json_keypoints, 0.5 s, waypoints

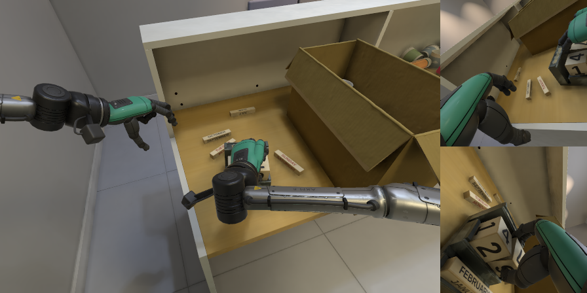R 541 54 77, 49 -36 -79, 86 35 37, 46, tips 15 16 124, 23 77 125, 6 77 125, -10 43 56, -22 41 51. L 530 303 152, 30 -16 -94, -81 48 -34, 76, tips 15 -1 125, 24 -92 126, 6 -92 126, -10 -40 66, -21 -39 59. Base. Head 16 31. Camera 176 24 481, 70 23 -68, 27 -96 -6
{"right": {"points": [481.6, 97.5, 171.7, 512.5, 42.6, 64.3, 569.1, 66.0, 89.0], "thumb": [15.1, 16.4, 124.3], "index": [23.4, 77.5, 125.5], "middle": [6.3, 77.5, 125.2], "ring": [-10.0, 43.3, 55.6], "little": [-21.8, 41.4, 50.7]}, "left": {"points": [493.8, 321.8, 264.8, 490.4, 325.6, 135.6, 568.7, 279.7, 168.2], "thumb": [15.1, -1.0, 124.6], "index": [23.9, -92.4, 125.8], "middle": [6.2, -92.4, 125.7], "ring": [-10.1, -39.9, 66.0], "little": [-21.1, -39.5, 59.1]}, "base": [0.0, 0.0, 0.000], "head": [0.274, 0.549]}

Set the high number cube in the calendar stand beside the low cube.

{"right": {"points": [484.8, 98.6, 170.3, 518.4, 45.4, 65.0, 563.3, 63.8, 82.6], "thumb": [15.1, 26.5, 122.3], "index": [23.3, 71.5, 124.4], "middle": [6.3, 72.5, 124.2], "ring": [-10.2, 43.6, 55.3], "little": [-21.1, 40.6, 51.3]}, "left": {"points": [493.7, 321.9, 264.8, 490.6, 325.6, 135.7, 568.4, 279.9, 168.1], "thumb": [15.2, -1.1, 124.6], "index": [23.9, -92.6, 125.8], "middle": [6.2, -92.5, 125.7], "ring": [-10.2, -39.9, 65.4], "little": [-20.8, -39.5, 59.1]}, "base": [0.1, 0.1, -0.001]}
